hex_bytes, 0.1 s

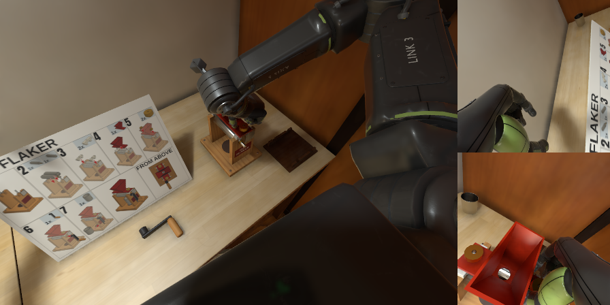R 37 430 399, -10 98 14, 80 -1 60, 17, tips 15 24 125, 15 68 125, 7 44 74, -10 40 66, -22 39 59. L -516 290 279, -1 100 0, -23 0 -97, 25, tips 15 -19 125, 15 -74 125, 7 -43 74, -10 -41 66, -21 -39 60. Base. Head -29 56. Camera 1419, 0 83 56, 100 0 0

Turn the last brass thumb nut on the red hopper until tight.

7A37E37F2800800800D917DE7E080A800800800800800800800800800800800800800800800800800800BF9800800800800800800800800800800800800800800800800800800800800
